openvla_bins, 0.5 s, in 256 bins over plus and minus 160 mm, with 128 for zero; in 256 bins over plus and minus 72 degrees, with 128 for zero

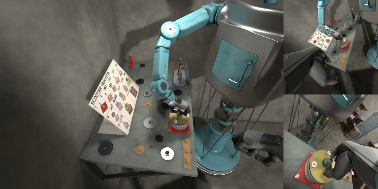R 208 108 803, 12 71 69, 94 14 -31, 8, tips 17 30 106, 18 63 108, 7 43 74. L 323 183 443, 12 72 69, 71 42 -57, 14, tips 17 -27 106, 17 -68 108, 6 -44 74. Base. Camera 757, -12 -72 -69

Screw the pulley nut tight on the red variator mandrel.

127 128 128 135 176 174 0 129 132 126 129 122 125 128 128 126 128 128 128 128 128 128 39 128 128 128 128 128 128 128 128 128 128 128 128
